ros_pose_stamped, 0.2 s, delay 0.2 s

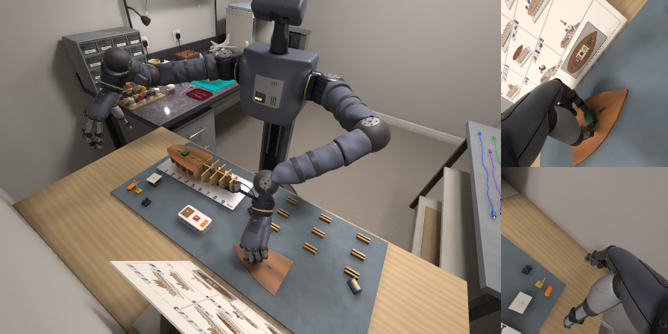R 618 -304 234, 0 0 -100, 100 0 0, 96, tips 15 -12 123, 21 106 124, 4 106 125, -13 107 122, -28 104 102. L 657 233 30, 6 34 -94, -100 8 -3, 12, tips 15 -27 124, 15 -64 125, 6 -44 73, -10 -40 65, -21 -39 59. Base. Camera 963 327 671, -67 -30 -67, -45 89 6
right_pose: {position: {x: 0.6178, y: -0.3040, z: 0.2343}, orientation: {x: -0.707, y: -0.707, z: 0.000, w: 0.000}}
right_gripper: {position: 0.0960}
right_thumb: {thumb_x: 0.0150, thumb_y: -0.0121, thumb_z: 0.1231}
right_index: {index_x: 0.0211, index_y: 0.1057, index_z: 0.1242}
right_middle: {middle_x: 0.0040, middle_y: 0.1063, middle_z: 0.1253}
right_ring: {ring_x: -0.0125, ring_y: 0.1067, ring_z: 0.1216}
right_little: {little_x: -0.0282, little_y: 0.1044, little_z: 0.1022}
left_pose: {position: {x: 0.6574, y: 0.2331, z: 0.0298}, orientation: {x: -0.670, y: 0.722, z: 0.104, w: 0.138}}
left_gripper: {position: 0.0118}
left_thumb: {thumb_x: 0.0153, thumb_y: -0.0272, thumb_z: 0.1240}
left_index: {index_x: 0.0152, index_y: -0.0642, index_z: 0.1248}
left_middle: {middle_x: 0.0061, middle_y: -0.0438, middle_z: 0.0730}
left_ring: {ring_x: -0.0097, ring_y: -0.0402, ring_z: 0.0651}
left_little: {little_x: -0.0214, little_y: -0.0395, little_z: 0.0586}
base: {forward: 0.0000, left: 0.0000, turn_left: 0.000}

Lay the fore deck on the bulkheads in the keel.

right_pose: {position: {x: 0.6178, y: -0.3043, z: 0.2342}, orientation: {x: -0.707, y: -0.707, z: 0.000, w: 0.000}}
right_thumb: {thumb_x: 0.0149, thumb_y: -0.0120, thumb_z: 0.1231}
left_pose: {position: {x: 0.6496, y: 0.2235, z: 0.0618}, orientation: {x: -0.623, y: 0.763, z: 0.096, w: 0.144}}
left_gripper: {position: 0.0000}
left_thumb: {thumb_x: 0.0163, thumb_y: -0.0402, thumb_z: 0.1210}
left_index: {index_x: 0.0173, index_y: -0.0508, index_z: 0.1217}
left_middle: {middle_x: 0.0062, middle_y: -0.0439, middle_z: 0.0688}
left_ring: {ring_x: -0.0097, ring_y: -0.0401, ring_z: 0.0609}
left_little: {little_x: -0.0201, little_y: -0.0400, little_z: 0.0545}
